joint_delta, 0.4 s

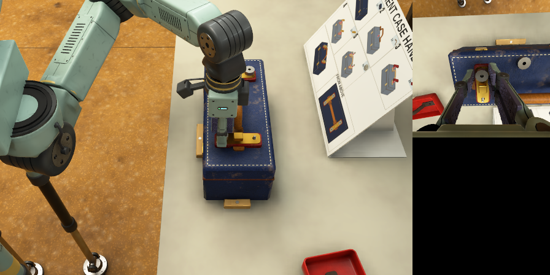R joints -68 108 65 120 61 102 129, 590 20 963, 0 0 -100, 13 99 0, 27. Torso joints 577. Base. Camera 521 -524 1639, 4 62 -78, 100 -8 -1

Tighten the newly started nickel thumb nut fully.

R477551526499473451129511 T501 B500500500
